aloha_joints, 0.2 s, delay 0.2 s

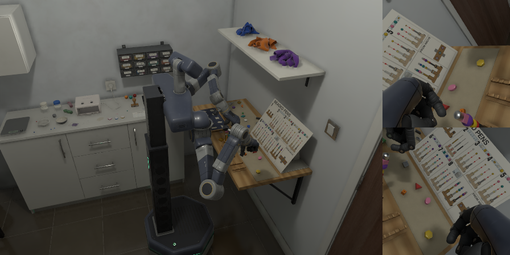R joints 91 63 -48 129 93 -101 -1, 320 -292 1066, 0 0 -100, 87 49 0, 13, tips 17 27 106, 18 66 108, 6 43 74, -10 40 66, -21 39 59. L joints 19 108 -88 122 70 -68 74, 344 -48 1034, 0 0 -100, -79 61 0, 12, tips 17 -28 107, 17 -66 108, 7 -44 74, -10 -40 66, -22 -39 59. Torso joints 577. Base. Camera -297 -1358 2062, 23 79 -57, 96 -28 0
[0.327, 1.884, -1.544, 2.130, 1.225, -1.190, 1.293, 0.12, 0.017, -0.028, 0.107, 0.017, -0.066, 0.108, 0.007, -0.044, 0.074, -0.010, -0.040, 0.066, -0.022, -0.039, 0.059, 1.594, 1.102, -0.841, 2.249, 1.622, -1.765, -0.019, 0.14, 0.017, 0.027, 0.106, 0.018, 0.066, 0.108, 0.006, 0.043, 0.074, -0.010, 0.040, 0.066, -0.021, 0.039, 0.059, 0.577, 0.000, 0.000, 0.000]

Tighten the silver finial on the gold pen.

[0.443, 1.862, -1.496, 2.259, 1.191, -1.375, 1.526, 0.12, 0.017, -0.028, 0.107, 0.017, -0.066, 0.108, 0.007, -0.044, 0.074, -0.010, -0.040, 0.065, -0.021, -0.040, 0.060, 1.597, 1.097, -0.845, 2.250, 1.616, -1.764, -0.023, 0.14, 0.017, 0.027, 0.106, 0.018, 0.066, 0.108, 0.006, 0.044, 0.073, -0.010, 0.040, 0.066, -0.021, 0.039, 0.059, 0.579, 0.000, 0.000, 0.000]
